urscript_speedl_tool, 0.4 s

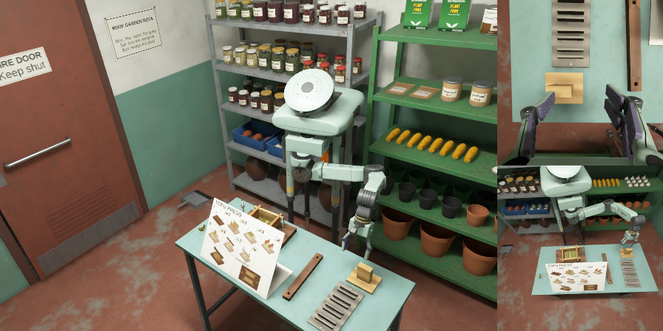R 337 1159 1116, -17 97 -18, -75 -1 66, 84. Base. Camera 2105, -5 53 85, 100 10 0

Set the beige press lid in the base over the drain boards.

speedl(in_tool([-0.011, -0.101, 0.032, 0.00, 0.07, 0.01]), a=5)
rq_move(78)
set_base([0.000, 0.000, 0.000])
